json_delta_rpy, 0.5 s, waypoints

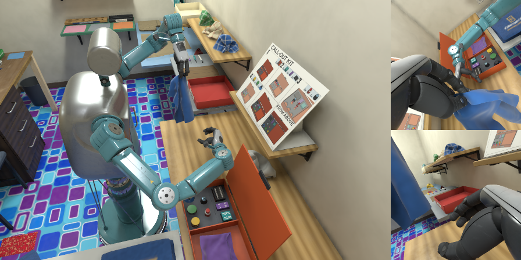R 463 -129 218, -53 71 -46, 72 66 21, 40, tips 15 19 124, 21 74 125, 4 74 125. L 401 39 464, 0 0 -100, -26 97 0, 0, tips 18 -45 122, 26 -58 125, 5 -52 123. Base. Camera 234 -949 1012, 17 73 -66, 97 -23 0

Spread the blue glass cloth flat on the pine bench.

{"right": {"position": {"x": -7.5, "y": 5.6, "z": -16.3}, "rotation": {"roll": -10.3, "pitch": -16.2, "yaw": 11.5}, "thumb": {"thumb_x": 0.1, "thumb_y": 0.1, "thumb_z": 0.0}, "index": {"index_x": -0.1, "index_y": -0.7, "index_z": 0.0}, "middle": {"middle_x": 0.0, "middle_y": 0.5, "middle_z": 0.0}}, "left": {"position": {"x": 0.2, "y": 0.0, "z": -0.2}, "thumb": {"thumb_x": 0.2, "thumb_y": -21.7, "thumb_z": -10.9}, "index": {"index_x": -5.4, "index_y": 18.2, "index_z": -8.1}, "middle": {"middle_x": 0.2, "middle_y": 3.8, "middle_z": -2.0}}, "base": {"forward": 0.0, "left": -0.1, "turn_left": 0.0}}
